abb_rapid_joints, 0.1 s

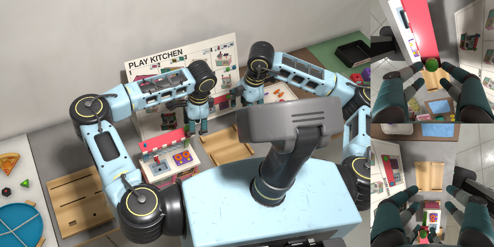R joints 80 38 -73 105 -95 102 48, 453 -124 221, -1 0 -100, -96 -29 1, 51, tips 19 -34 130, 19 34 131, -19 34 131, -19 -34 131. L joints 87 25 -88 101 87 -91 -104, 435 40 187, 0 0 -100, 100 1 0, 32, tips 19 24 131, 19 -24 131, -19 -24 131, -19 23 131. Torso joints 708. Base. Camera -221 255 1109, 58 -16 -80, -18 -98 7
T_ROB_R: MoveAbsJ [79.5,37.9,-73.2,104.9,-95.2,101.9,48.3], vmax, fine, tool0;
T_ROB_R: g_MoveTo 51.5;
T_ROB_R: Set_thumb [18.6,-33.6,130.5];
T_ROB_R: Set_index [18.6,34.1,131.2];
T_ROB_R: Set_middle [-18.6,33.8,130.8];
T_ROB_R: Set_ring [-18.6,-33.9,131.0];
T_ROB_L: MoveAbsJ [87.1,25.4,-88.2,101.1,87.5,-91.0,-103.7], vmax, fine, tool0;
T_ROB_L: g_MoveTo 32.5;
T_ROB_L: Set_thumb [18.7,24.3,131.2];
T_ROB_L: Set_index [18.6,-24.3,131.0];
T_ROB_L: Set_middle [-18.6,-23.6,131.1];
T_ROB_L: Set_ring [-18.6,23.5,131.0];
Set_torso [708.3];
Set_base [0.0,0.0,0.0];

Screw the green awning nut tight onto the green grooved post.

T_ROB_R: MoveAbsJ [79.6,37.9,-73.2,104.8,-95.0,102.1,48.3], vmax, fine, tool0;
T_ROB_R: g_MoveTo 52.0;
T_ROB_R: Set_thumb [18.6,-33.8,130.5];
T_ROB_R: Set_index [18.6,35.0,131.2];
T_ROB_R: Set_middle [-18.6,34.7,130.8];
T_ROB_R: Set_ring [-18.6,-34.7,131.0];
T_ROB_L: MoveAbsJ [87.2,25.4,-88.1,99.1,87.6,-91.0,-70.2], vmax, fine, tool0;
T_ROB_L: g_MoveTo 32.2;
T_ROB_L: Set_index [18.6,-24.0,130.9];
T_ROB_L: Set_middle [-18.6,-23.5,131.0];
T_ROB_L: Set_ring [-18.6,23.5,130.9];
Set_torso [707.0];
Set_base [-0.2,0.1,0.0];
